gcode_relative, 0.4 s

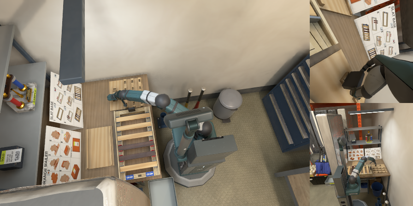R 494 625 71, 47 -1 -88, 3 100 0, 34, tips 15 12 124, 15 78 125, 6 44 64. Base. Camera -307 342 1640, 40 -3 -91, -15 -99 -3

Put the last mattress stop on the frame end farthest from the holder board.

G91 G1 X0.0 Y-0.7 Z12.6 A0.0 B0.0 C0.0 S19.5
M100 (middle) 0.0 1.0 -0.5
